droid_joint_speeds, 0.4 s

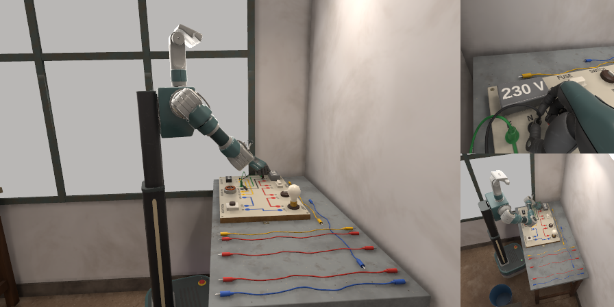R joints 43 -3 -80 76 -3 -95 136, 529 152 852, 35 26 -90, 59 -80 0, 6, tips 17 32 107, 18 62 108, 7 44 74, -10 40 66, -21 39 59. Torso joints 788. Base. Camera -75 -1246 1323, 27 94 -22, 96 -28 -2

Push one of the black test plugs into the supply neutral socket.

[0.05, 0.02, -0.07, 0.01, 0.08, -0.01, 0.06, 1.00, 0.000, 0.004, 0.000, 0.001, -0.013, 0.001, 0.000, 0.000, 0.000, 0.000, 0.000, 0.000, 0.000, 0.000, 0.000, 0.000, 0.000, 0.000, 0.000]
